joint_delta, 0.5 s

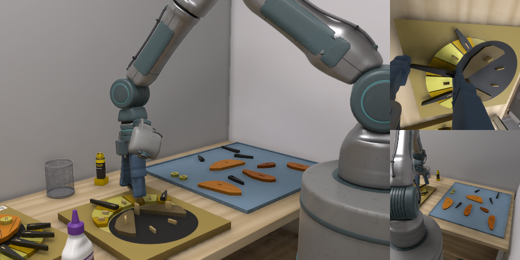R joints -41 46 97 11 45 -56, 421 386 57, -18 1 -98, -98 1 18, 83. Torso joints 281. Base. Camera -566 756 472, 86 -46 -24, -47 -88 0

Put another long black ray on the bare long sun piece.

R499507495500500501492 B500500500
